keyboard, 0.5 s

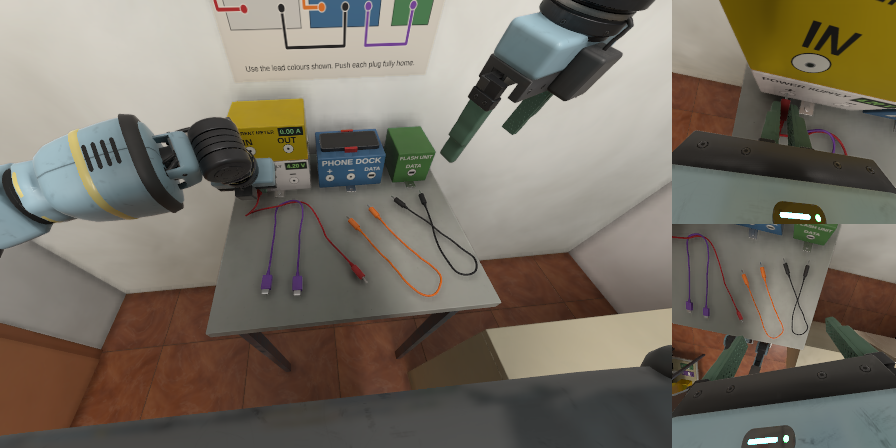R 192 171 278, -9 98 16, 86 0 51, 110. L -179 385 408, -6 85 53, 100 1 9, 11. Base. Head -5 52. Camera 426, 0 79 62, 100 0 0

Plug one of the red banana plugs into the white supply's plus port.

L> a1 f1 w11 x11
